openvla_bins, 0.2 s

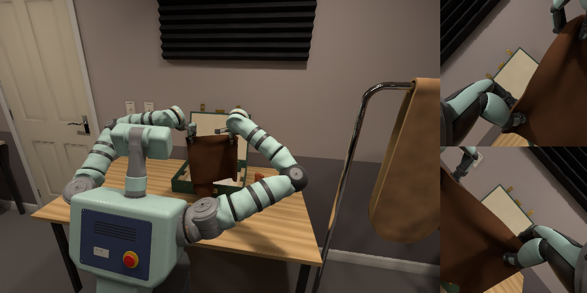R 57 -22 990, 0 77 63, 5 -63 77, 3, tips 17 34 104, 18 55 103, 7 46 109. L -128 -38 1022, 9 78 62, -31 62 -73, 6, tips 12 -22 105, 18 -40 105, 3 -40 107. Base. Camera 703, 1 -93 -37

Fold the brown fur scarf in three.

128 128 128 128 128 128 0 128 128 128 128 128 128 128 128 128 128 128 128 128 128 128 0 128 128 128 128 128 128 128 128 128 128 128 128
